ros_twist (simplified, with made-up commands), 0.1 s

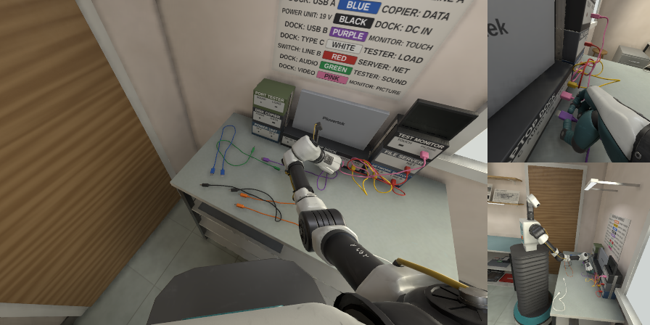R 548 -434 832, 40 -28 -87, -52 -86 4, 5, tips 18 33 107, 18 60 108, 6 45 62, -10 43 56, -22 42 51. Base. Head -6 51. Camera 75 -12 1492, 62 -7 -78, -11 -99 0

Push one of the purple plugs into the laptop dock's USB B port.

twist: {linear: {x: -0.003, y: 0.008, z: -0.003}, angular: {x: 0.00, y: 0.00, z: 0.00}}
gripper: {position: 0.000}
thumb: {thumb_x: 0.000, thumb_y: 0.000, thumb_z: 0.000}
index: {index_x: 0.000, index_y: 0.000, index_z: 0.000}
middle: {middle_x: 0.000, middle_y: 0.000, middle_z: 0.000}
ring: {ring_x: 0.000, ring_y: 0.000, ring_z: 0.000}
little: {little_x: 0.000, little_y: 0.000, little_z: 0.000}
cmd_vel: {linear: {x: 0.000, y: 0.000}, angular: {z: 0.00}}
head: {pan: 0.00, tilt: 0.00}
